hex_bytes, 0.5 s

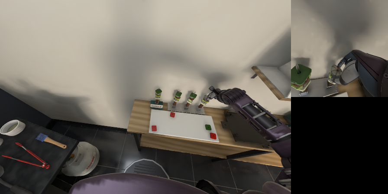R 390 489 380, -24 94 25, 68 -2 73, 20, tips 14 17 105, 13 60 105, 6 38 52, -9 36 47, -18 36 43. Base. Head 8 52. Camera 648, 0 79 62, 100 0 0

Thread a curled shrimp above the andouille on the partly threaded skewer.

6FB7EA7A180C8037E6A857F778980D7FD86E80D8007F982E80480880F7FC80080E800800800800800
